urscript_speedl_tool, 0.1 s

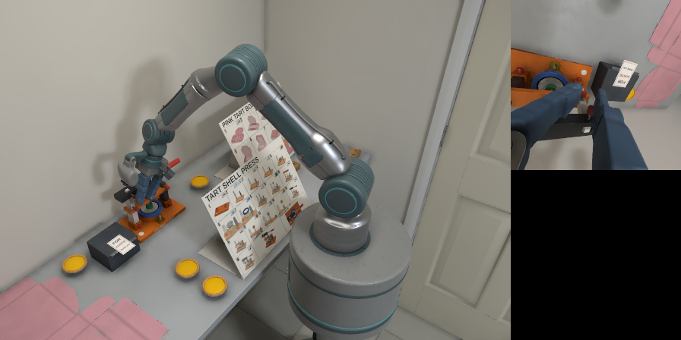R -375 945 1099, -32 93 -19, -55 -35 -76, 24. Base. Camera 1119, 0 60 80, 100 0 0

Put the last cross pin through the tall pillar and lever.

speedl(in_tool([-0.026, -0.016, 0.001, 0.00, 0.00, 0.00]), a=5)
rq_move(188)
set_base([0.000, 0.000, 0.00])
